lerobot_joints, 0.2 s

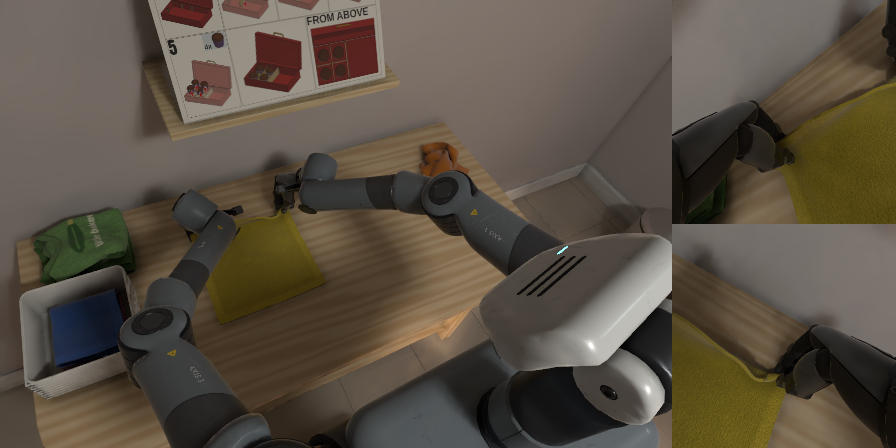R joints 74 18 -110 43 89 -25 58, 736 -66 802, -13 23 -97, 99 -2 -14, 0, tips 13 40 123, 24 54 124, 6 58 125, -13 50 121. L joints 61 29 -80 52 54 -43 52, 728 147 807, -13 0 -99, -99 1 13, 0, tips 16 -37 125, 24 -52 125, 6 -52 125, -13 -48 121. Torso joints 707. Base. Camera 66 227 1757, 48 -34 -81, -46 -88 10
{"right_j1.pos": 74.4, "right_j2.pos": 18.5, "right_j3.pos": -109.9, "right_j4.pos": 42.7, "right_j5.pos": 88.8, "right_j6.pos": -25.1, "right_j7.pos": 58.3, "right_grip.pos": 0, "right_thumb_x.pos": 13.3, "right_thumb_y.pos": 39.5, "right_thumb_z.pos": 122.5, "right_index_x.pos": 24.1, "right_index_y.pos": 54.1, "right_index_z.pos": 124.5, "right_middle_x.pos": 5.6, "right_middle_y.pos": 57.7, "right_middle_z.pos": 125.0, "right_ring_x.pos": -12.8, "right_ring_y.pos": 49.8, "right_ring_z.pos": 121.1, "left_j1.pos": 61.2, "left_j2.pos": 28.6, "left_j3.pos": -80.5, "left_j4.pos": 52.3, "left_j5.pos": 54.0, "left_j6.pos": -42.7, "left_j7.pos": 51.5, "left_grip.pos": 0, "left_thumb_x.pos": 16.2, "left_thumb_y.pos": -37.1, "left_thumb_z.pos": 124.6, "left_index_x.pos": 23.9, "left_index_y.pos": -51.7, "left_index_z.pos": 125.3, "left_middle_x.pos": 5.6, "left_middle_y.pos": -51.9, "left_middle_z.pos": 125.5, "left_ring_x.pos": -12.6, "left_ring_y.pos": -47.9, "left_ring_z.pos": 121.3, "t1.pos": 706.8, "forward.pos": 0.0, "left.pos": 0.0, "turn_left.pos": 0.0}

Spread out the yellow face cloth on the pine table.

{"right_j1.pos": 75.3, "right_j2.pos": 19.2, "right_j3.pos": -111.7, "right_j4.pos": 44.5, "right_j5.pos": 87.8, "right_j6.pos": -24.1, "right_j7.pos": 61.0, "right_grip.pos": 0, "right_thumb_x.pos": 21.5, "right_thumb_y.pos": 73.9, "right_thumb_z.pos": 104.4, "right_index_x.pos": 22.4, "right_index_y.pos": 34.7, "right_index_z.pos": 114.8, "right_middle_x.pos": 5.6, "right_middle_y.pos": 45.8, "right_middle_z.pos": 119.2, "right_ring_x.pos": -12.9, "right_ring_y.pos": 50.2, "right_ring_z.pos": 121.2, "left_j1.pos": 61.0, "left_j2.pos": 29.2, "left_j3.pos": -80.5, "left_j4.pos": 53.3, "left_j5.pos": 53.1, "left_j6.pos": -42.9, "left_j7.pos": 52.4, "left_grip.pos": 0, "left_thumb_x.pos": 22.5, "left_thumb_y.pos": -77.9, "left_thumb_z.pos": 102.8, "left_index_x.pos": 21.8, "left_index_y.pos": -28.0, "left_index_z.pos": 114.0, "left_middle_x.pos": 5.6, "left_middle_y.pos": -38.8, "left_middle_z.pos": 118.3, "left_ring_x.pos": -13.1, "left_ring_y.pos": -47.8, "left_ring_z.pos": 121.3, "t1.pos": 707.5, "forward.pos": 0.0, "left.pos": 0.0, "turn_left.pos": 0.0}
